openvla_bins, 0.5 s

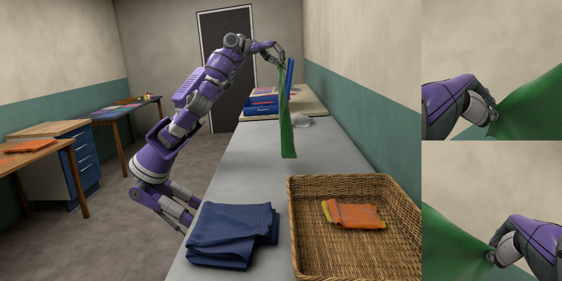R 294 -334 1282, 65 75 14, 74 -57 -36, 2, tips 13 42 123, 19 58 126, 3 58 126, -12 51 122. L 342 -404 1491, 64 76 9, -74 57 35, 0, tips 17 -42 123, 21 -56 126, 4 -53 125, -12 -49 121. Base. Camera 608, -12 -95 -28

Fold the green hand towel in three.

128 128 128 128 128 128 0 128 128 128 128 128 128 128 128 128 128 128 128 128 128 128 128 128 128 0 128 128 128 128 128 128 128 128 128 128 128 128 128 128 128
